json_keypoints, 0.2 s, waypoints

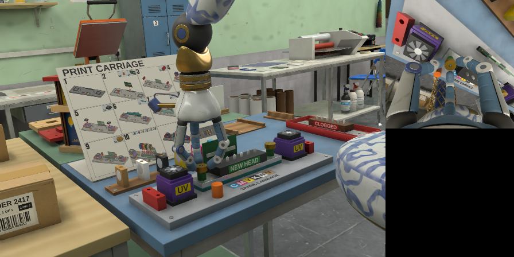R 396 290 56, 3 -1 -100, 7 -100 1, 26, tips 0 -21 145, 20 11 147, -17 11 146. Base. Camera -181 703 304, 80 -55 -24, -59 -81 -8
{"arm": {"points": [391.8, 291.2, 176.3, 394.1, 313.2, 56.1, 397.2, 266.9, 56.7], "thumb": [0.0, -20.6, 145.5], "index": [19.8, 10.9, 147.0], "middle": [-17.2, 11.0, 145.8]}, "base": [0.0, 0.0, 0.000]}

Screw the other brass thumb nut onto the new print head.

{"arm": {"points": [391.7, 291.8, 177.2, 382.7, 311.4, 56.6, 408.5, 269.4, 58.0], "thumb": [0.0, -22.0, 146.1], "index": [20.3, 11.0, 146.8], "middle": [-18.5, 11.5, 145.6]}, "base": [-0.1, 0.1, 0.000]}
